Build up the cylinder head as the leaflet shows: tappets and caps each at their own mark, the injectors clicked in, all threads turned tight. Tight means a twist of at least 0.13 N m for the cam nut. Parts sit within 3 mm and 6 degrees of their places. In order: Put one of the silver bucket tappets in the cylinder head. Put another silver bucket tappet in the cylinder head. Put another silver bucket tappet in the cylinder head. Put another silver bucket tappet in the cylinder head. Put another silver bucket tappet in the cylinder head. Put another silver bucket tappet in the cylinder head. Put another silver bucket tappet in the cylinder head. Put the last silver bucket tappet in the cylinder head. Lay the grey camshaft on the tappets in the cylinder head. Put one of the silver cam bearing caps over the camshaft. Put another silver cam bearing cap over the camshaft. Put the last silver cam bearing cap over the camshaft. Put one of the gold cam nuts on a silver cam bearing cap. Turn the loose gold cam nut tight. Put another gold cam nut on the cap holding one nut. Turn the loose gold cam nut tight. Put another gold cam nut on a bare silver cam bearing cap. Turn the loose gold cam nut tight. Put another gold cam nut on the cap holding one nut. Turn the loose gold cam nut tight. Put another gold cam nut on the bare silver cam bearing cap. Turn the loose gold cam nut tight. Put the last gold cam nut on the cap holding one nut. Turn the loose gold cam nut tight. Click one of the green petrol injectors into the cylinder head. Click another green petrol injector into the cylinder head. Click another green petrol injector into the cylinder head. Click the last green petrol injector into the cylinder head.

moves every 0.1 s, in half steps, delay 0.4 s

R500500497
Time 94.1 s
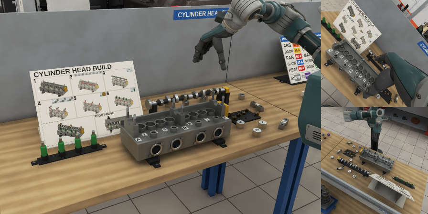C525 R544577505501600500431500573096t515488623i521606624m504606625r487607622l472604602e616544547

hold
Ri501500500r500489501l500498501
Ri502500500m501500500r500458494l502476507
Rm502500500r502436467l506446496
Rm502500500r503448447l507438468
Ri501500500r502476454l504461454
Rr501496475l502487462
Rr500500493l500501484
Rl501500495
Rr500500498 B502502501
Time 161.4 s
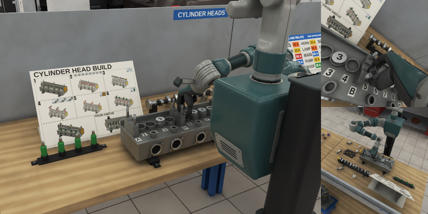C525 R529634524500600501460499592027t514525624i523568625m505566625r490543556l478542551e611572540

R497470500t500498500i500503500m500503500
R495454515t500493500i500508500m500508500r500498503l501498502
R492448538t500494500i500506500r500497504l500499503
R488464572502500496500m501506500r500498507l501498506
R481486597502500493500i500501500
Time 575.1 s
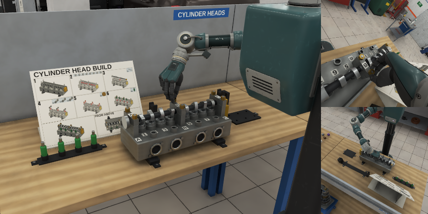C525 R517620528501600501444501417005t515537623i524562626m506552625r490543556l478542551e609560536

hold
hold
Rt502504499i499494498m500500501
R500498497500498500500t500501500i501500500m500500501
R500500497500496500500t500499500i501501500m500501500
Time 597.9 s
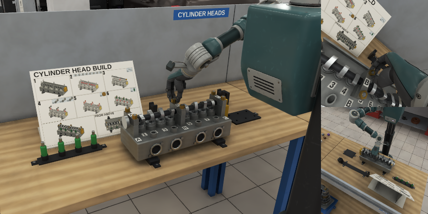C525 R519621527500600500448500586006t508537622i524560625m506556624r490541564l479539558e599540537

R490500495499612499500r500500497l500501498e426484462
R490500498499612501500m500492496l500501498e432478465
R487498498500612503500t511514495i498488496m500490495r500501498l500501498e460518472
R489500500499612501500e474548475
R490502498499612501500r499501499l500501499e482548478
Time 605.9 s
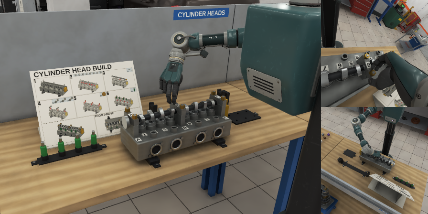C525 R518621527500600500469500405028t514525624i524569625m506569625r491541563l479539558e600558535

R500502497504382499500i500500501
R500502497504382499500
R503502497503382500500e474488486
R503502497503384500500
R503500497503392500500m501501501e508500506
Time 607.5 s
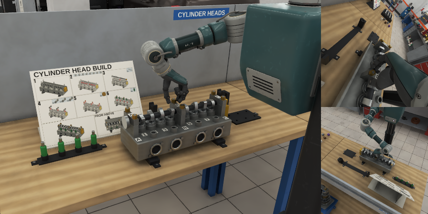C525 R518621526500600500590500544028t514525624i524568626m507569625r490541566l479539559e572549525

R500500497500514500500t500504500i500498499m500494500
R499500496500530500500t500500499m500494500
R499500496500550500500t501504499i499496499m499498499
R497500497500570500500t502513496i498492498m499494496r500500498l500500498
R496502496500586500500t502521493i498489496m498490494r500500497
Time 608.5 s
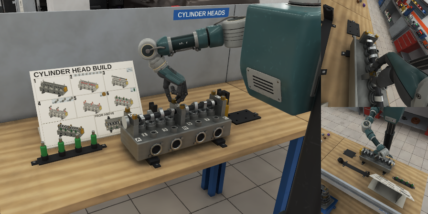C525 R518621527500600501600500494012t514533624i523556625m507565627r490541564l478539558e570553523

R485500484498572504500l500500498
R482500484498544504500t501511496r499500497l500500498
R477500484i499495498m495483493r499501497l500501498
Ri499494498l500501498
Ri499493498
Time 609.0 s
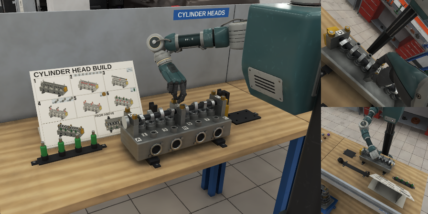C525 R521621529502600501565499424001t516543621i523551623m510566627r491540561l479540555e575556525

Rt501502499i499497499m496487495r500501498l500501498
Rt500493502i500500501m496490497r500501497
Ri500501500r500502499l500501500
R475500482t501495502m495490497r500501502l501500502
Rt501505499i499497499m495486495r500500504l501499503
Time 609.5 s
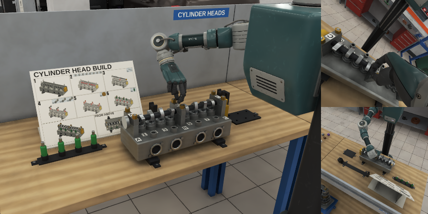C525 R521621529503600501551499414000t515546621i523553624m510565627r490541557l478541552e578557527

Rt502514495i499493498m494482493r500499502
Rt502515494i499492497m494481492r499500500l500500499
Rt501509497i499495498m494483493r500501497
Rt500498501i499499500m494487496
Rt500494502i500501500m494489496r500501498l500501499
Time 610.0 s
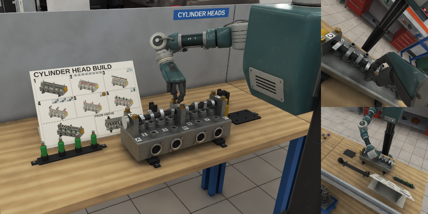C525 R521620529503600501551499414003t516542622i523552624m512567628r490542558l479541553e577557526

R478500482t500494501i500501500m495489496r500500501l501500500
R486492488t500493502i500504501m495492497l500500501
R493484493498498507500t500489502i500511501m496497497r500499504l501499503
R495476491498488507500t500486502i500514501m496502497r500498508l501498504
R491474487498474504500i500512500r500499505l500499504e492472500
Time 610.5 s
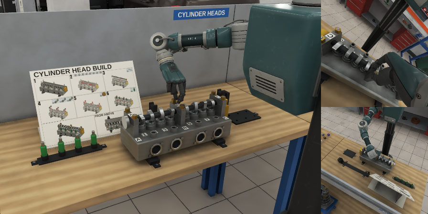C525 R521620529503600501551499414001t515543622i523553625m512566628r490543556l478542551e577557527

R497484491500456503500t500493500m498504499e475468493
R497492494500440500500r500500502l500500502e465480480
R496496493500428500500m499501500e461494476
R492498488500424500500r500500502l500500502e463494477
R493502490500432500500r500500502l500500502e475490485
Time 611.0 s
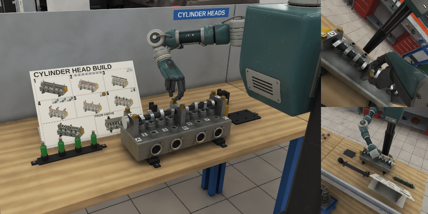C525 R518617527501600501562500421026t515527625i523567626m508568625r490541563l478540556e577554527

R497506494503446500500
R500512497503470500500r500499501
R500516497l501499501
R500518497
R500516497500500500500
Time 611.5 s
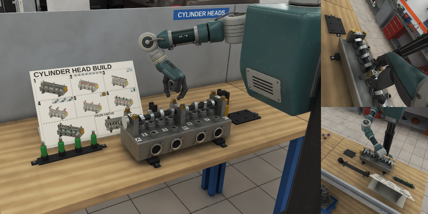C525 R518616526500600500595500469029t515525624i523569625m506569625r490541565l478540558e571550524

hold
hold
hold
hold
hold
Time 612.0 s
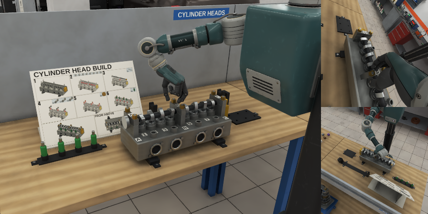C525 R518620526500600500597500478029t515525624i523569625m506569625r490540566l479539560e569551523

Rt500505500i500495500m500495500
hold
R500500497500502500500t500505500i500495500m500495500
R500500497500504500500t500504500i500495500m500495500
R500500497500508500500t500504500i500495500m500495500
R501500499500516500500t500504500i500495500m500495500
R501500499500532500500t500504500i500499500m500495500
R499500499500548500500t500499500m500497500
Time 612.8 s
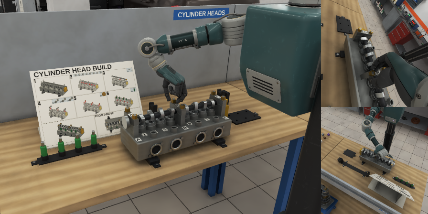C525 R518620526500600500597500477020t515529624i523564625m506564625r490540566l479539560e569551523

R500500500500562500500t502511497i499493498m500496498r500500499l500500499
R501500499500572500500t503521492i498487495m499492495r500500497l500500497e519502512
R501498499499576501500t503522491m499490494l501500497
R501498499499576501500t505524490i498488495m499489494r500500497
R501496499499570501500t507526489i498487495m500488494r500500497l501501498
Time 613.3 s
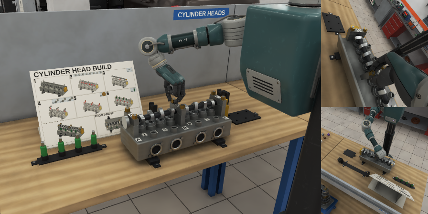C525 R518620526500600500590500457012t514533625i524562626m506558626r490540566l479539560e570553523

R501496499500558500500t508526489i497487495l500500498
R501496499500534500500t509526489r500500497l500500498
Rm498486493r500500497l500500498
hold
Rt510526489r500501497l500501498
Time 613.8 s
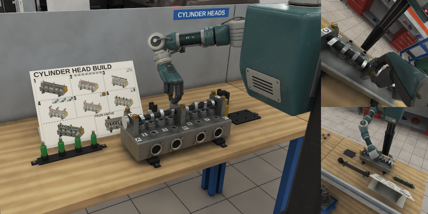C525 R518621527500600500548500412007t511536623i524558625m506558625r490540562l479539556e578554528

hold
R500496497500508500500t511527488i497485494l500501498
R501496499500520500500
R501496499500536500500r499501499l500501499
R501496499501546501500
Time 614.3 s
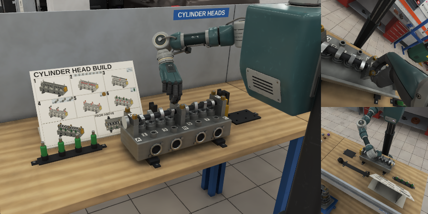C525 R518621527500600500534500406007t511536623i524559625m505557625r490540559l479540553e582555529

R501496499501550501500t511528488r499502499
R503496500500546500500
R501496499499536501500e531496512
Rt513526488i497483493m501490495
hold
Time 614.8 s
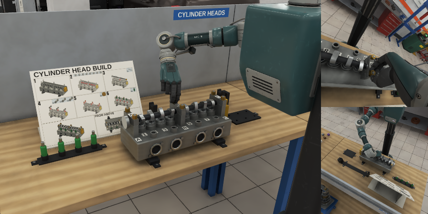C525 R518621527500600500514500401007t511536623i523559625m505557625r490541557l478541551e587556531

Rt515526488i496482492
hold
Rt511520492i496486495m500493496
R504494496t504507498i499495499m500498499
Rt500499500i501500500m500501500
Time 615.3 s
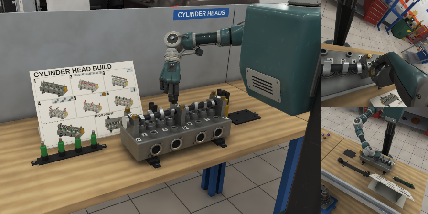C525 R517621527500600500490500401004t510538623i525559625m506555624r490542556l478542551e593556534

R504492496501500499500t500499500i500501500m500501500
R504492496t500499500i500502500m500502500
R504484496t501498500i499502500m500502500
R503474497t502495500i499505500m500506500r500499501l500499501
R501462499t504490501i499507500m500511500r500497503l501498503
R500458497r500498506l501498505
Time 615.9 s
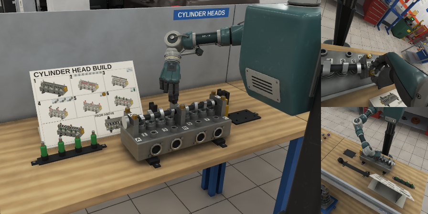C525 R517620527500600500489500401008t510535623i526561626m506557624r490542556l478542551e594555534

R499464496t503494501i499503500
R499474496r500500503
R499486496r500500502l500500502
Rt501500500m500500501r500500502
Rr500500502l500500502
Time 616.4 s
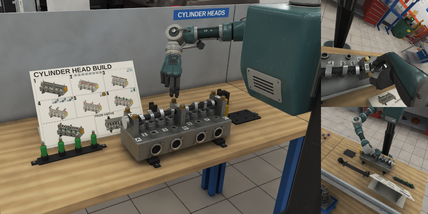C525 R518614527500600500489500401023t512528624i525567626m506565625r490540558l478540553e595552535

Rr500500502
Rr500500502l501500502
Rr500500502
hold
hold
hold
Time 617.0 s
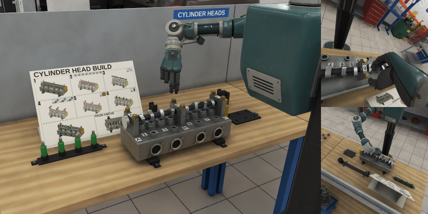C525 R518610527500600500489500401029t515525624i524569626m506569626r490540565l478539558e595550535

B500501500
B500506500
B499512500
B499520500
B498527500
R497498494 B498534500
B498539501
B498544501
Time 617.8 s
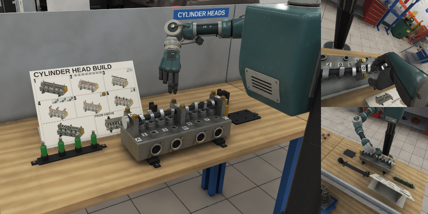C525 R516610526500600500489500401029t515525624i524569626m506569626r490540566l479539559e593550534

B497549501
B497555500
B496559500
B496563500
B496565501
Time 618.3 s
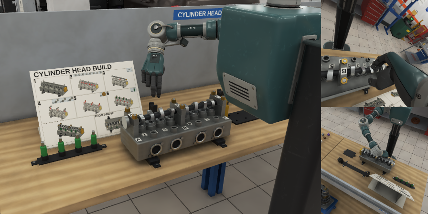C525 R499610515500600500490500401029t515525624i524569626m506569626r490540566l479539559e578550525

B496568501
B496570501
B496572500
B496572500
B496572501
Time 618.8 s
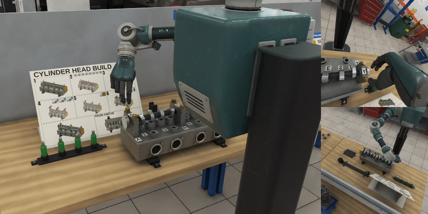C525 R476610500500600500490500401029t515525624i524569626m506569626r490540566l479539559e553550509

B496571501
B496570501
R500500497 B496567500
B496565500
B497562500
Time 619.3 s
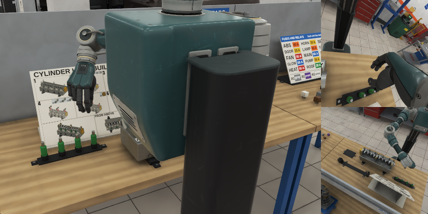C525 R442610479500600500490500400029t515525624i524569626m506569626r490540566l479539559e522550490

B497558501
B497553501
B497548501
B497543500
B498537500
